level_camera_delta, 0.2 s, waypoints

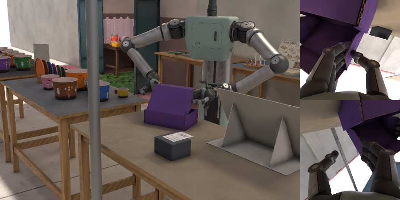R 9 484 2016, -9 16 -98, 97 -21 -12, 60, tips 0 -40 144, 23 38 147, 0 38 147, -23 38 146. L 231 487 1846, -81 15 -57, 59 19 -78, 0, tips 0 9 143, 23 -4 147, 0 -5 147, -23 -7 147. Base. Camera 625, 0 25 97, 100 -1 0

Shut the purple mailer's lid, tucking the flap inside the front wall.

R481484501515512481501t500500500i500500500m500500500r500500500 L500500500500500501500t500477488i500515492m500521488r500520489 B500500500
